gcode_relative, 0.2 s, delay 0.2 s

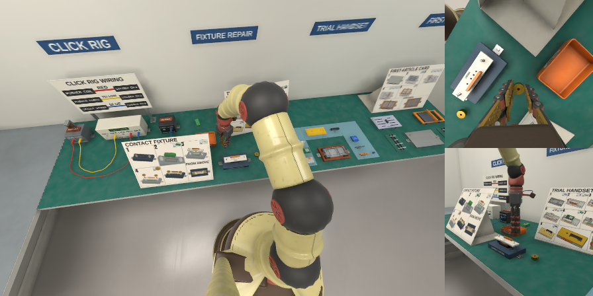R 579 273 67, -2 0 -100, 53 85 -1, 25. Base. Camera 47 206 939, 49 7 -87, 15 -99 0

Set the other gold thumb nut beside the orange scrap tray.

G91 G1 X-0.3 Y0.2 Z-8.2 A0.4 B0.2 C-0.5 S18.2
